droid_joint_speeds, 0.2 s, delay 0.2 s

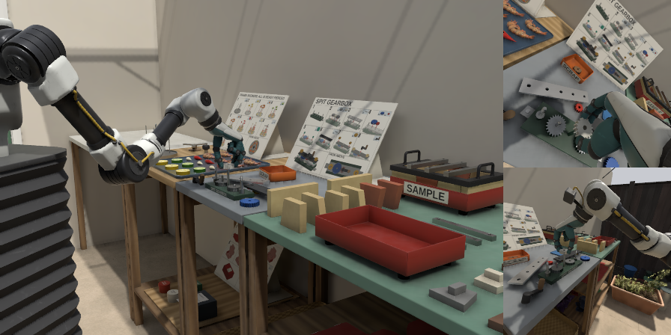R joints 31 12 89 -9 -87 32, 565 -367 93, 0 0 -100, 80 -60 0, 29, tips 15 24 124, 24 68 125, 6 68 125, -10 42 56, -22 42 51. Torso joints 377. Base. Camera -783 -1009 386, 90 38 -20, 38 -92 -1

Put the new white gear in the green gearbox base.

[-0.02, -0.01, -0.04, -0.01, 0.05, 0.01, 0.86, 0.000, 0.000, 0.000, 0.000, 0.000, 0.000, 0.000, 0.000, 0.000, 0.000, 0.000, 0.000, 0.000, 0.000, 0.000, 0.000, 0.000, 0.000, 0.00]
